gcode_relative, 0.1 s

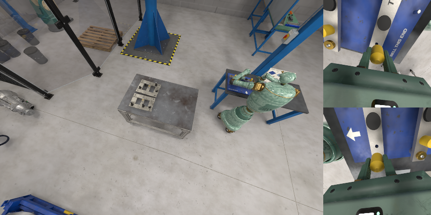R 416 -34 167, 0 0 -100, 100 0 0, 31. L 446 256 166, 0 0 -100, -100 0 0, 31. Base. Camera -1101 1387 1613, 45 6 -89, 19 -98 3

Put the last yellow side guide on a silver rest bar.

T1 G91 G1 X0.7 Y4.0 Z-13.9 A0.0 B0.0 C0.0 S0.0
T2 G91 G1 X0.1 Y4.9 Z-13.4 A0.0 B0.0 C0.0 S0.0
M100 (base) 0.0 -0.3 0.0
